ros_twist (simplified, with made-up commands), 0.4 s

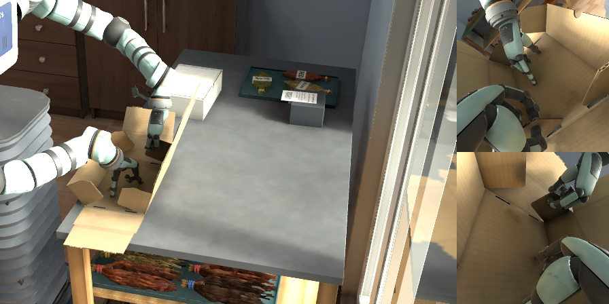R 435 -14 11, 1 0 -100, 56 83 1, 57, tips 11 -9 103, 12 85 105, 5 37 62. L 468 131 55, -3 17 -98, -18 97 17, 0, tips 14 -30 90, 20 -42 91, 6 -38 52. Base. Camera 942 -1353 982, -15 84 -51, 98 20 4

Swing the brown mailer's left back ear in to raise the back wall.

right_twist: {linear: {x: 0.000, y: 0.000, z: 0.000}, angular: {x: 0.00, y: 0.00, z: 0.00}}
right_gripper: {position: 0.053}
right_thumb: {thumb_x: 0.000, thumb_y: 0.000, thumb_z: 0.000}
right_index: {index_x: 0.000, index_y: 0.000, index_z: 0.000}
right_middle: {middle_x: 0.000, middle_y: 0.000, middle_z: 0.000}
left_twist: {linear: {x: -0.027, y: 0.000, z: -0.023}, angular: {x: 0.00, y: -0.01, z: 0.01}}
left_gripper: {position: 0.000}
left_thumb: {thumb_x: 0.003, thumb_y: 0.001, thumb_z: 0.000}
left_index: {index_x: 0.000, index_y: 0.000, index_z: 0.000}
left_middle: {middle_x: 0.000, middle_y: 0.000, middle_z: 0.000}
cmd_vel: {linear: {x: 0.000, y: 0.000}, angular: {z: 0.000}}
